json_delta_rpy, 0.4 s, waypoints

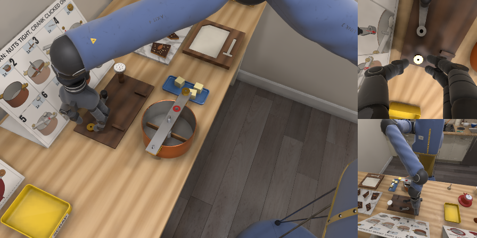R 932 121 59, -1 0 -100, -94 -35 1, 40, tips 0 -32 176, 15 31 178, -15 31 178. Camera 467 454 901, 22 -50 -84, -86 -50 7

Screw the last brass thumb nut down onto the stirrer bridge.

{"arm": {"position": {"x": -0.4, "y": 0.0, "z": -26.6}, "index": {"index_x": 0.0, "index_y": 0.5, "index_z": 0.7}, "middle": {"middle_x": 0.0, "middle_y": 0.7, "middle_z": 0.1}}}
